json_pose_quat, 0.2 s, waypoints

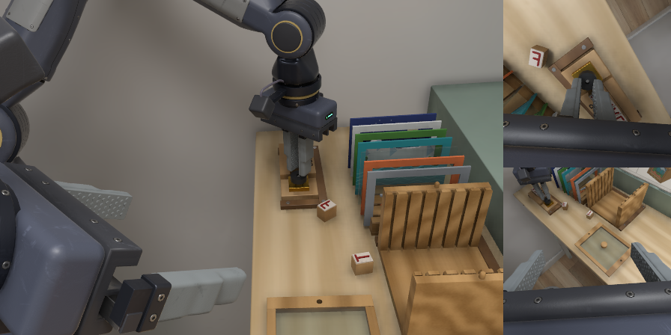R 378 -138 269, 53 58 -62, 72 -69 -4, 110. L 506 246 58, 0 0 -100, -73 69 0, 14. Camera 451 -374 488, -3 82 -57, 100 -2 -8
{"right": {"position": [0.378, -0.138, 0.269], "rotation": [0.186, -0.830, -0.347, -0.395], "gripper": 0.110}, "left": {"position": [0.506, 0.246, 0.058], "rotation": [0.001, 0.395, -0.919, -0.001], "gripper": 0.014}}

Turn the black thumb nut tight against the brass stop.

{"right": {"position": [0.377, -0.138, 0.269], "rotation": [0.186, -0.830, -0.347, -0.396]}, "left": {"position": [0.497, 0.244, 0.092], "rotation": [-0.033, 0.391, -0.920, 0.009], "gripper": 0.036}}
